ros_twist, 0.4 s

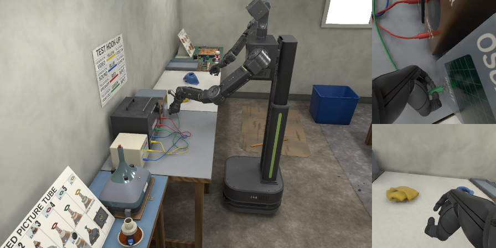R 355 -369 162, 23 41 -88, 87 -49 0, 9, tips 15 24 91, 15 54 92, 6 37 62, -8 33 55, -18 32 51. L 635 48 40, 54 -64 -54, 1 -64 77, 2, tips 14 -28 90, 15 -48 92, 6 -38 53, -8 -36 47, -18 -35 43. Base. Camera 251 1807 911, 13 -87 -48, -99 -14 -1

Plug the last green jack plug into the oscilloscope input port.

right_twist: {linear: {x: 0.000, y: 0.000, z: 0.000}, angular: {x: 0.00, y: 0.00, z: 0.00}}
right_gripper: {position: 0.009}
right_thumb: {thumb_x: 0.000, thumb_y: 0.000, thumb_z: 0.000}
right_index: {index_x: 0.000, index_y: 0.000, index_z: 0.000}
right_middle: {middle_x: 0.000, middle_y: 0.000, middle_z: 0.000}
right_ring: {ring_x: 0.000, ring_y: 0.000, ring_z: 0.000}
right_little: {little_x: 0.000, little_y: 0.000, little_z: 0.000}
left_twist: {linear: {x: 0.015, y: -0.004, z: 0.004}, angular: {x: 0.00, y: 0.00, z: 0.00}}
left_gripper: {position: 0.000}
left_thumb: {thumb_x: 0.004, thumb_y: -0.022, thumb_z: -0.016}
left_index: {index_x: 0.005, index_y: 0.017, index_z: -0.018}
left_middle: {middle_x: 0.000, middle_y: 0.000, middle_z: 0.000}
left_ring: {ring_x: 0.000, ring_y: 0.000, ring_z: 0.000}
left_little: {little_x: 0.000, little_y: 0.000, little_z: 0.000}
cmd_vel: {linear: {x: 0.000, y: 0.000}, angular: {z: 0.000}}
